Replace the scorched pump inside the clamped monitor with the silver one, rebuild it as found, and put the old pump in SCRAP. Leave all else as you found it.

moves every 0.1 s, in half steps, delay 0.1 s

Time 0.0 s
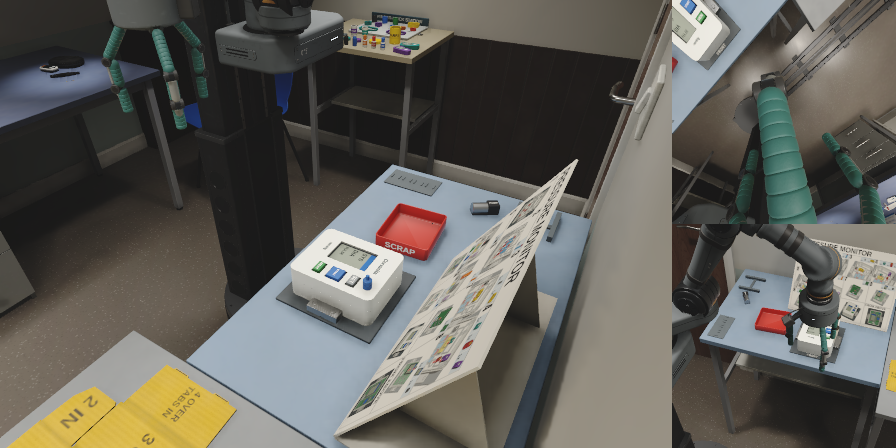C536 R434569429500600501446501416128e460471475

hold
B500496500
B500485500
B500470500
B500456501
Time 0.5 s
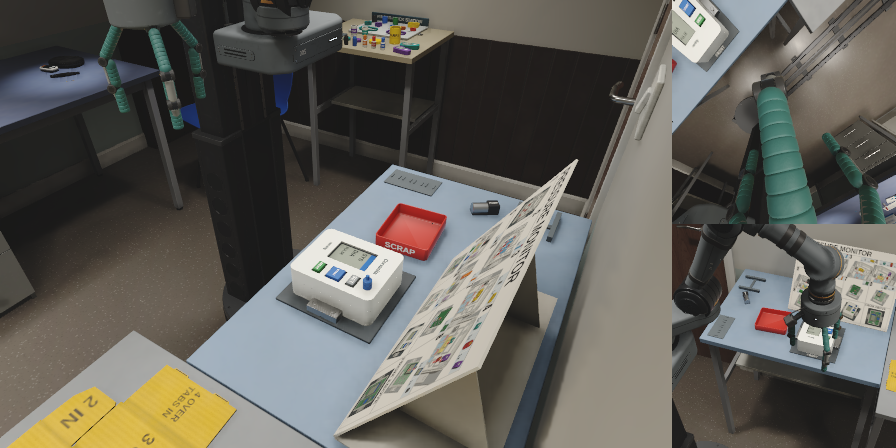C536 R432569427500600500446500416128e459471473

B500447501
B500442501
B500442500
B500447500
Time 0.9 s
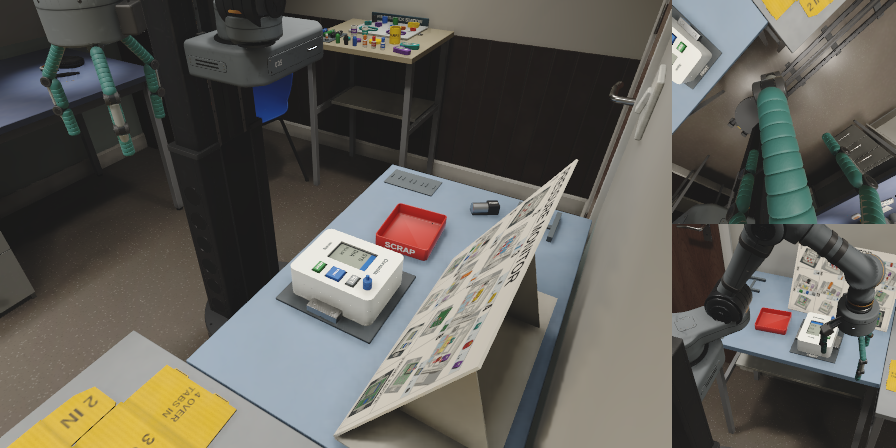C536 R419569406500600501446501416128e447471455

B500456501
B500467501
B500482500
hold
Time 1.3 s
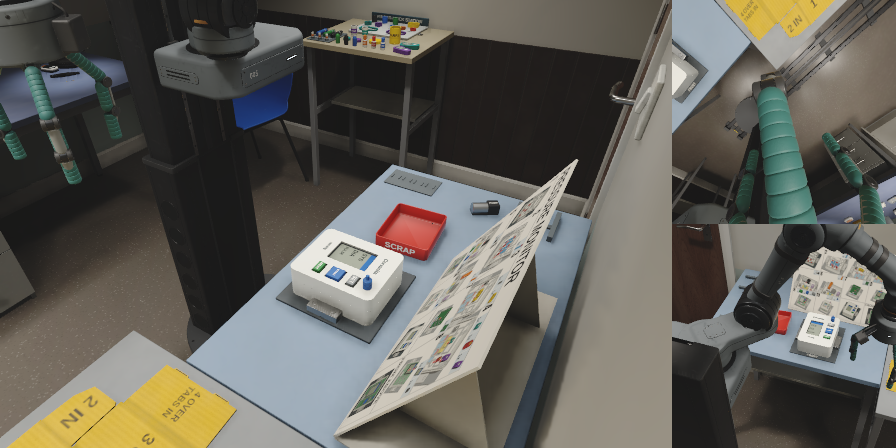C536 R409569390501600501446501416128e436471438

hold
hold
hold
hold
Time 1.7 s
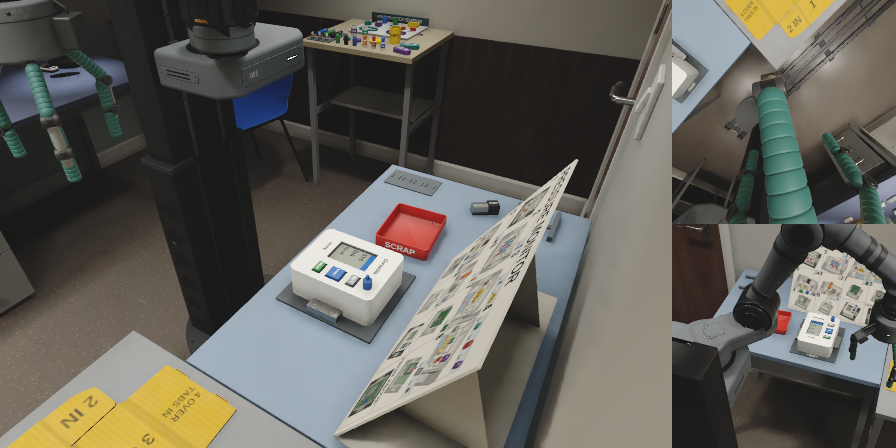C536 R410569391500600501446501416128e436471437

hold
hold
R515504501500500500473
R530510499
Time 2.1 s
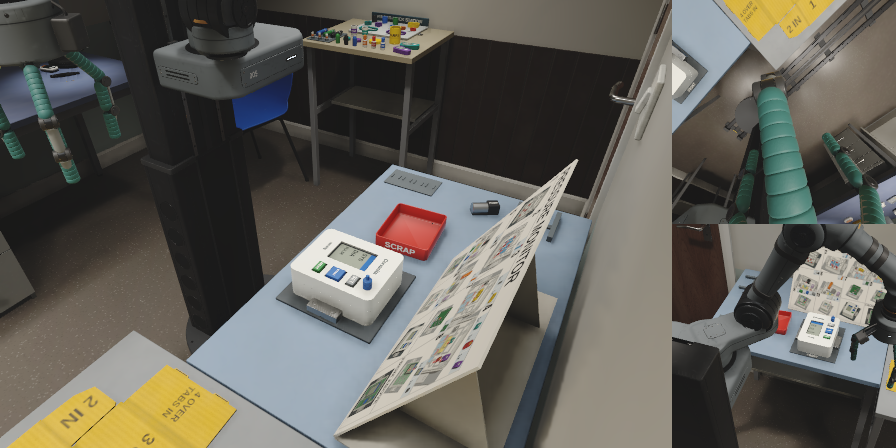C536 R410569391500600501446501416128e436471437

R550518499
R570524500
R588528500
R598532498
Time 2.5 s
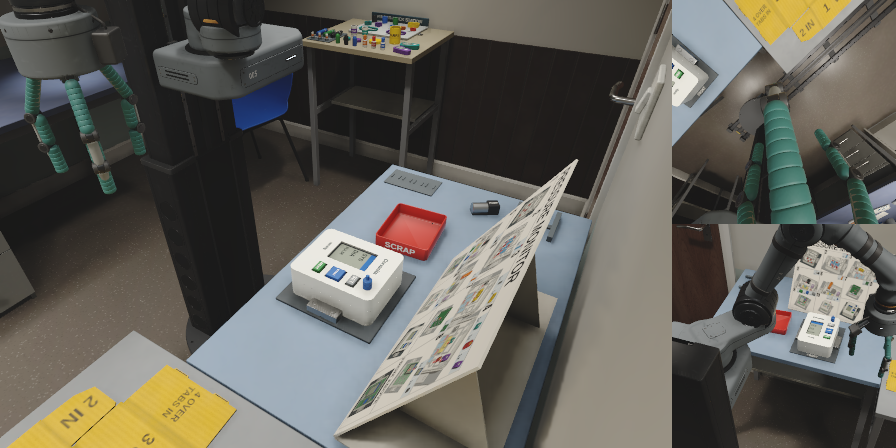C536 R422574391500600501446501416101e441471437

R602534498
R601534500
R601534500498500499500
R601534500
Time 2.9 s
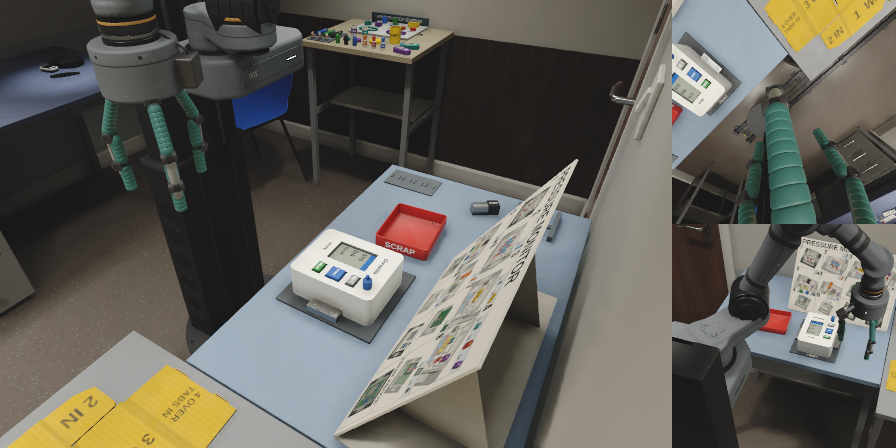C536 R444581391500600501446501416101e453472436

R601534500
R602534498
R602534498
R601534500
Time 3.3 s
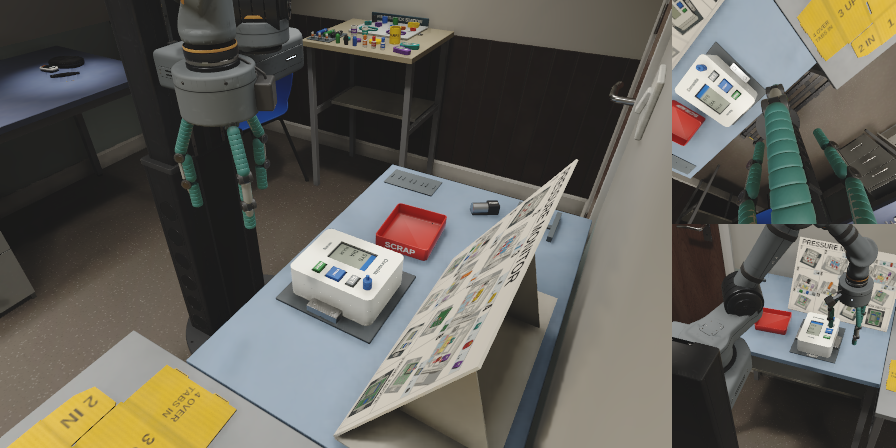C536 R466589391500600501446501416101e465474434

R601534500498500499500
R601536500
R595546499
R581558499
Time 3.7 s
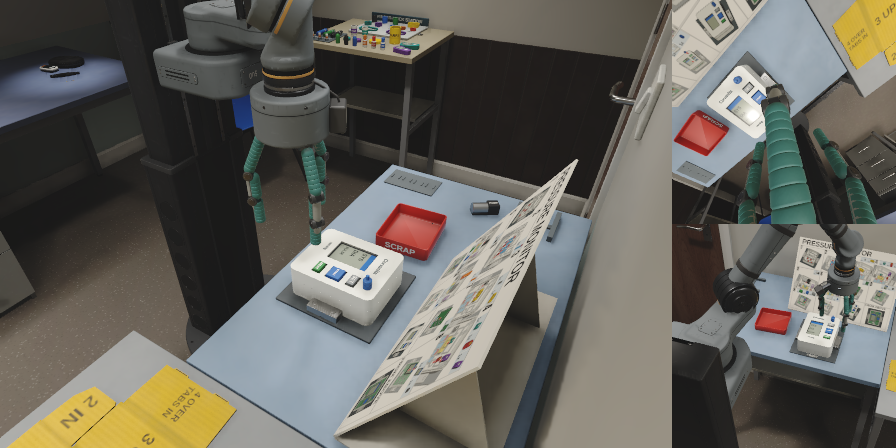C536 R488597391499600501445500416101e478480431

R556566500
R532566499
R512552499
R501534498
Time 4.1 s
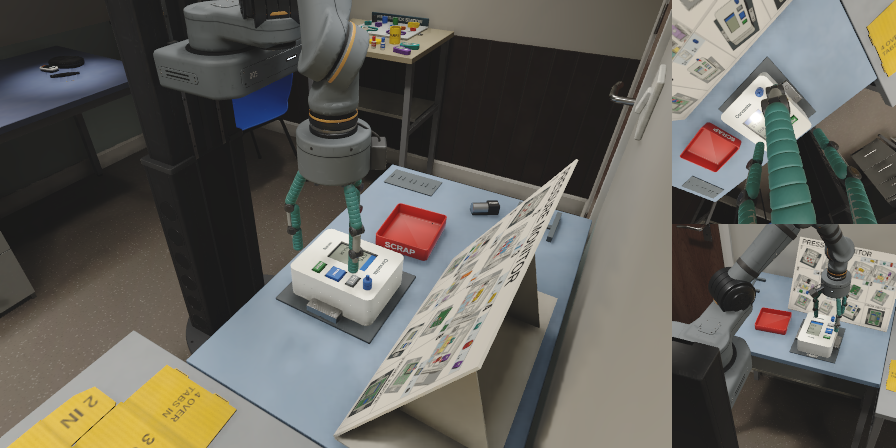C536 R499611391499600501445500416101e488489425

R498518499
hold
hold
hold
R494506499
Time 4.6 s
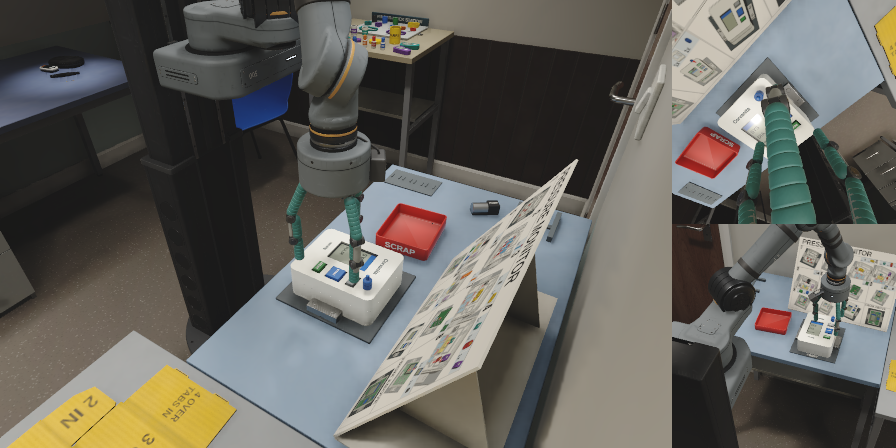C536 R499614391500600500445500416101e489492423

R490514497
R493524496
R497530496
R500532500
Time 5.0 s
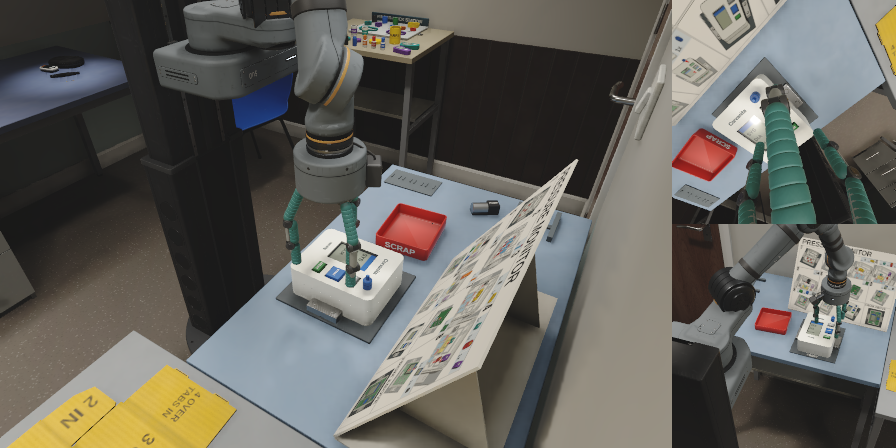C536 R497617390500600500446500416101e489494421

R500526500
R500520500
R500514500
hold
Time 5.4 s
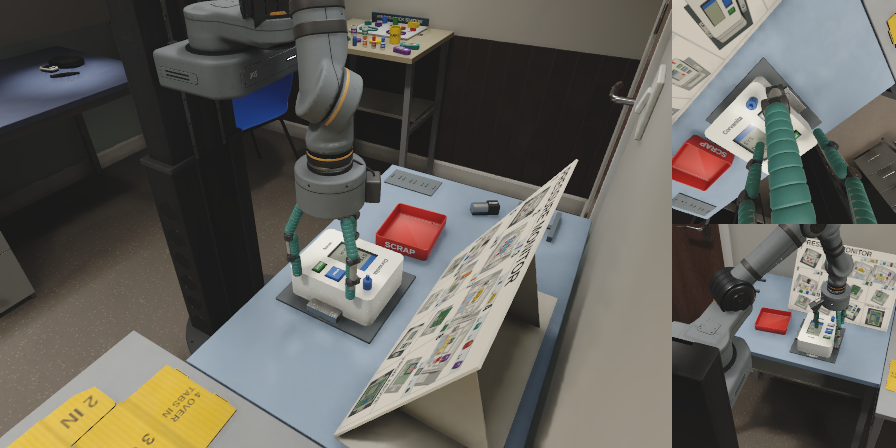C536 R497623390500600500446500416101e489498419

hold
hold
R499500502500500500463
hold
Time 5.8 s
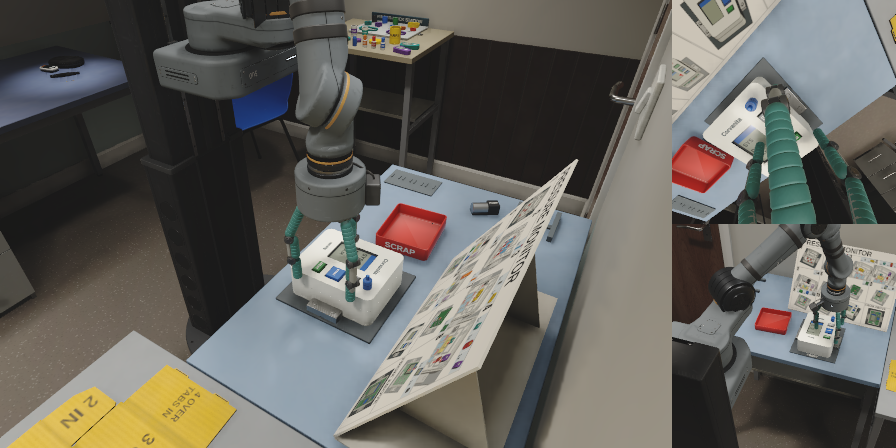C536 R497624390500600500446500416101e489499418

R500500500
hold
hold
hold
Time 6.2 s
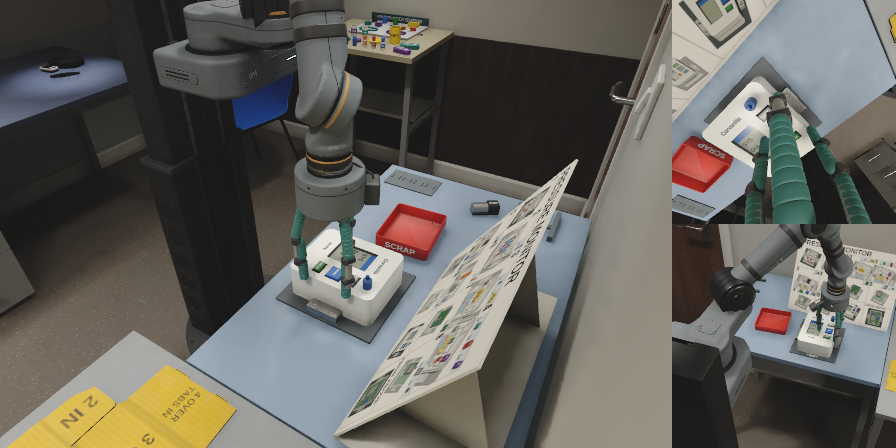C536 R497623390500600500446500416077e489499418

hold
hold
hold
hold
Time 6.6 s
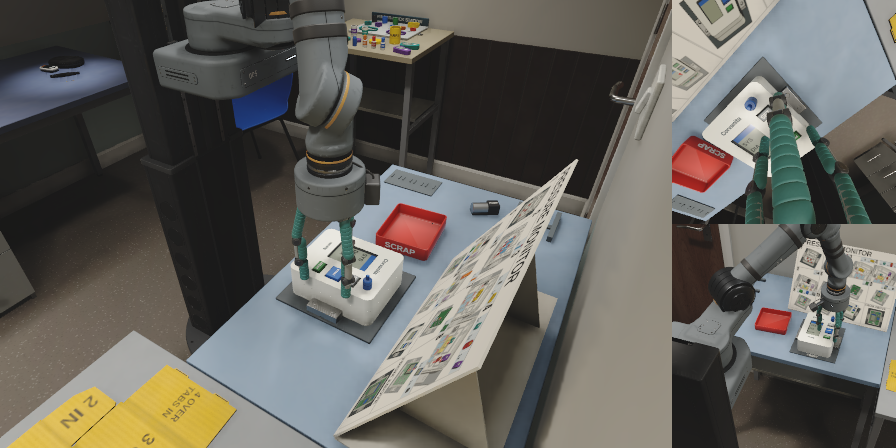C536 R497623390500600500446500416075e489499418

hold
hold
R503490499
R503476499
R501456498
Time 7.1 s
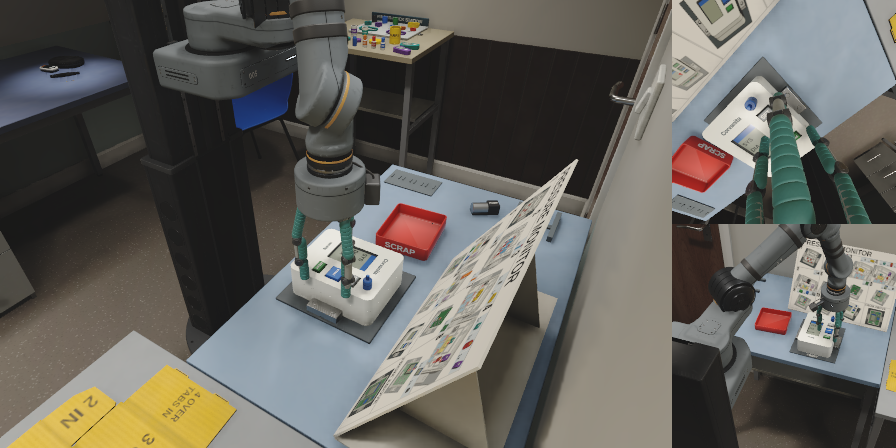C536 R497623390500600500446500416075e489499419

R496452495
R484460478
R473470457
R459484436
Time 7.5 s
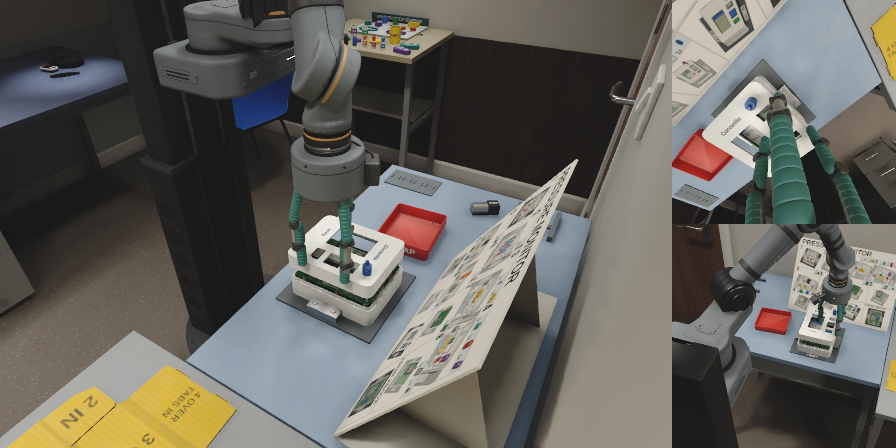C536 R496614388500600500446499416075e487493421

R449496424
R445500418
R445500415
R445502415
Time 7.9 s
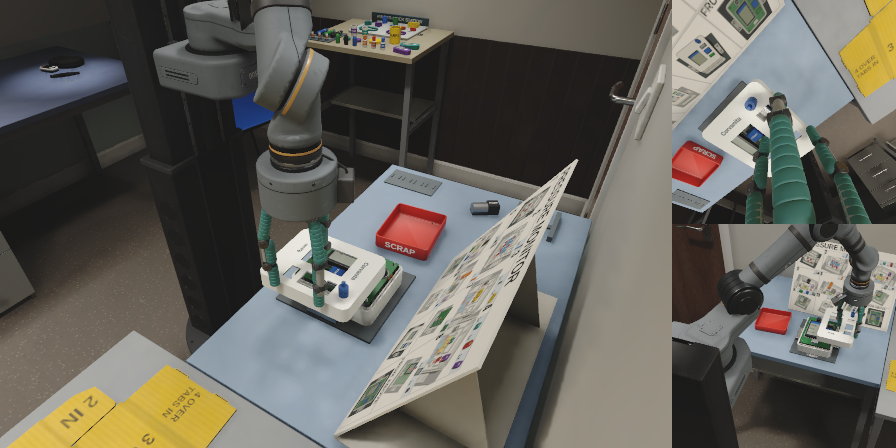C536 R486612373500600501446501416075e478497413

R446508421
R459532436
R470558453
R485572477
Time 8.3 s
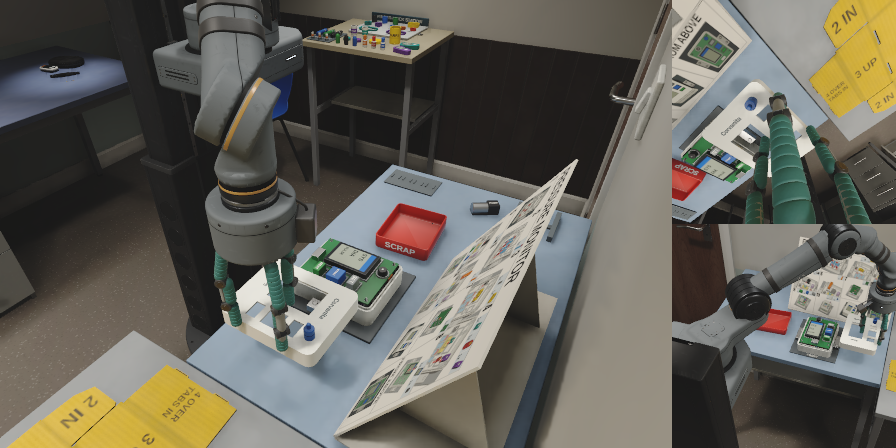C536 R475615356500600501446501416075e469507402

R497572492
R503556499
R502538501
R501526503
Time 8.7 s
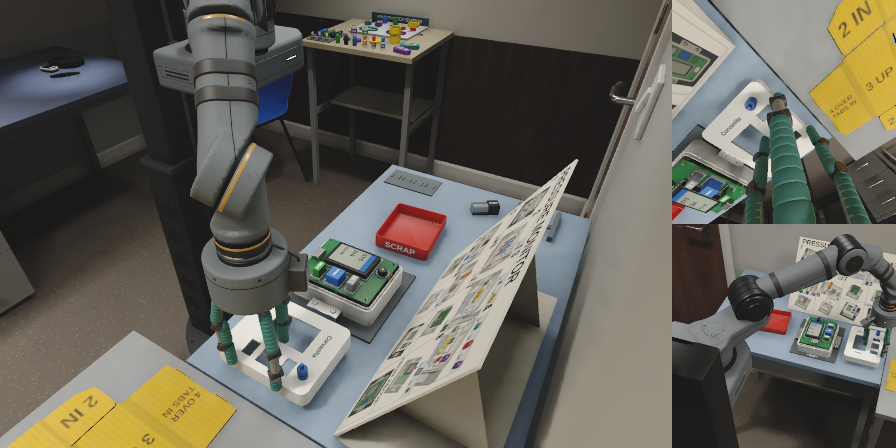C536 R473630353500600500446500416075e468519398

R501518503
R500508500
R500502500500500500526
hold
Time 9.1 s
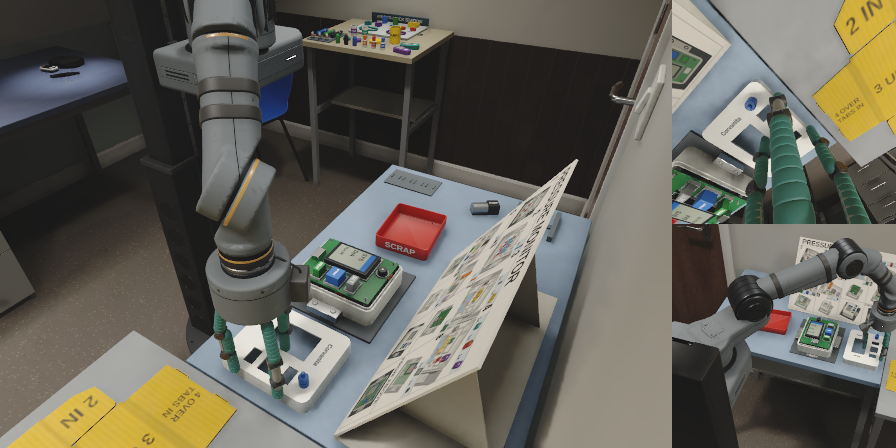C536 R473633353500600500445500416075e468521397

hold
hold
hold
hold
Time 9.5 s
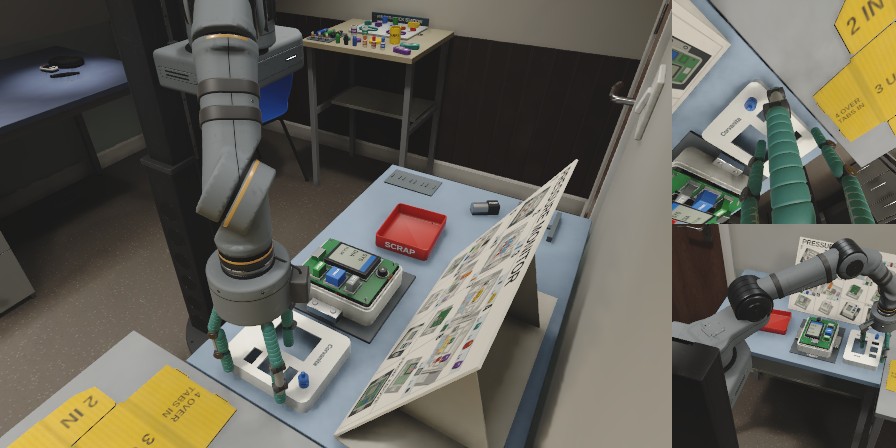C536 R473634353500600500446500416098e468521397

hold
hold
R500486500500500500511
R502470501
R504448505
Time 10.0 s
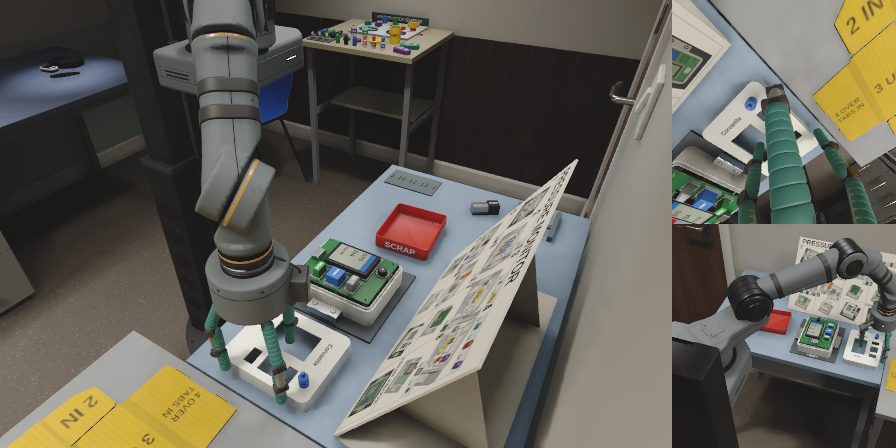C536 R473633353500600500445500416101e468520397

R509434514
R525438540
R543454565
R555476580
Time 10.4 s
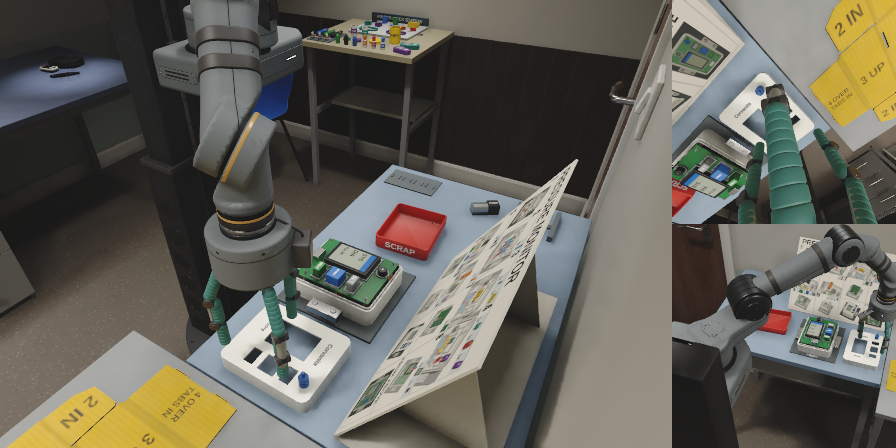C536 R476620357500600500445500416102e470509402

R557494586
R556500587e551470553
R556500587e551474553
R560500589
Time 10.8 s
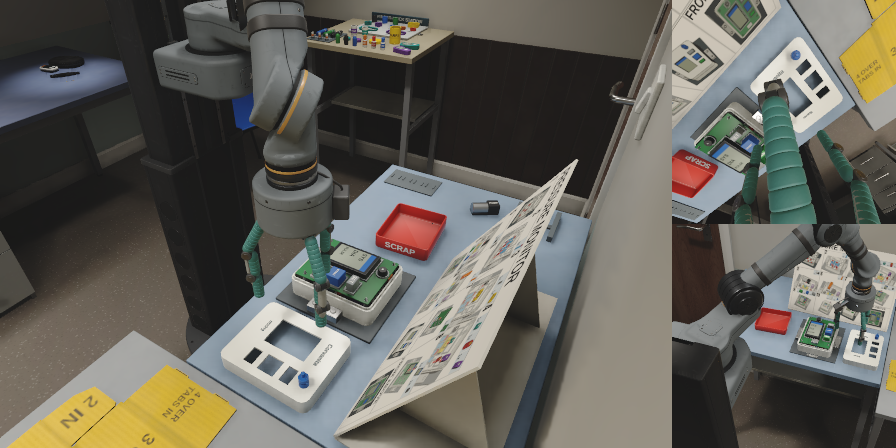C536 R488617375500600499445499416112e480499413

R556502587
R548502577
R542502562
R528508541
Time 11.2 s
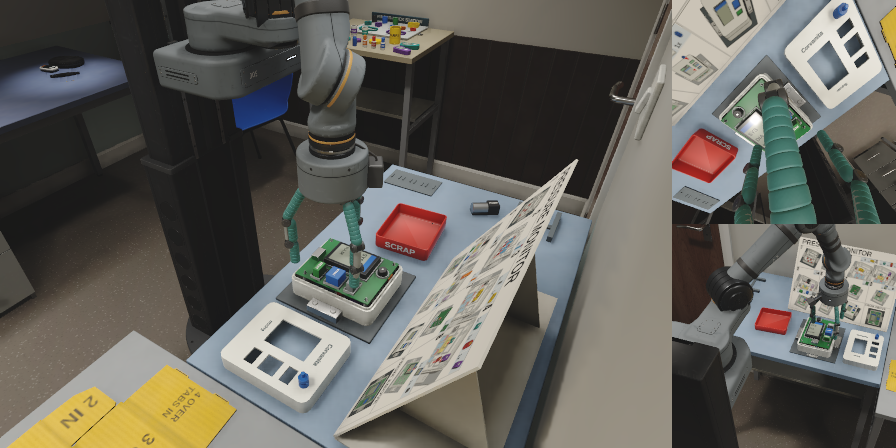C536 R500617394500600499445499416112e491494424

R516512522
R504510509
hold
hold
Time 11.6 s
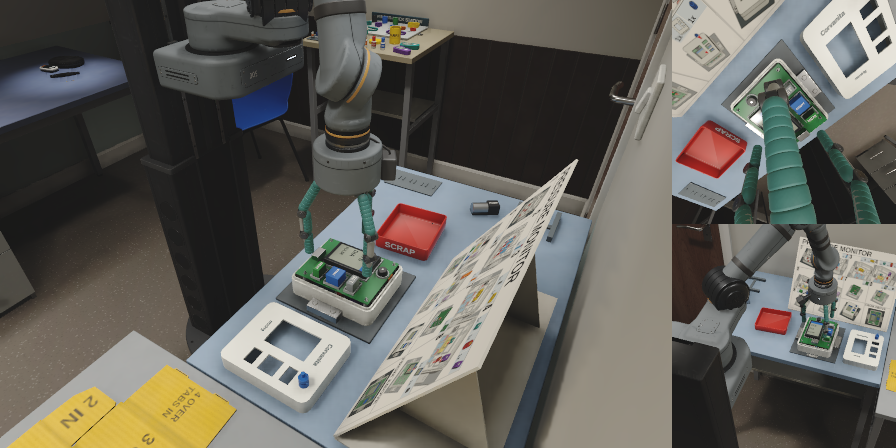C536 R504619400500600500445499416112e494494426

hold
R501512498
R501524498
R500530500
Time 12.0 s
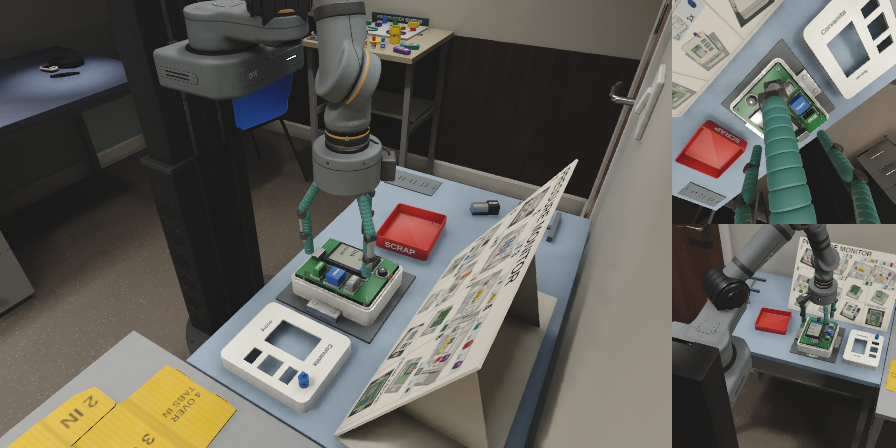C536 R504620400500600500445500416112e495495426

R498532499
R500526500
R501518498
hold
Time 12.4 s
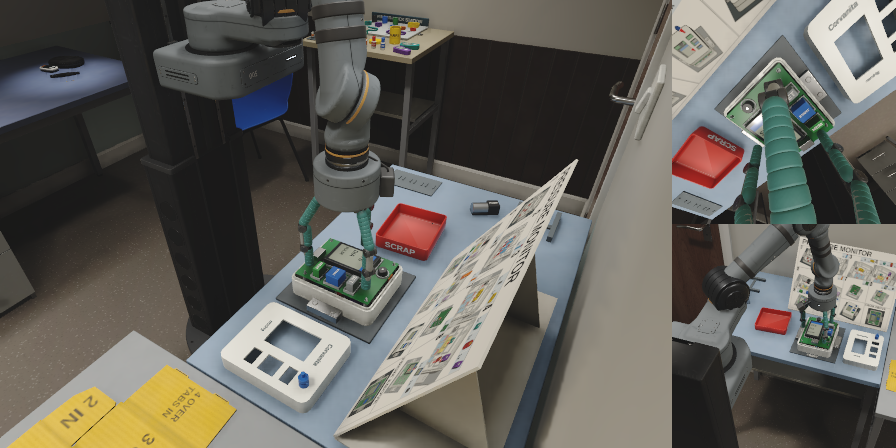C536 R503627400500600500446500416112e495499423

hold
hold
R499500502500500500471
hold
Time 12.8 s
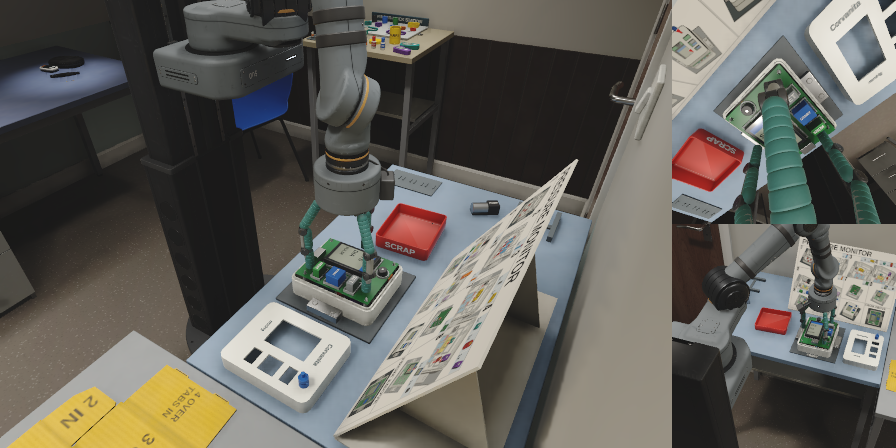C536 R504627400500600500445500416112e496500422

R500500500
hold
hold
hold
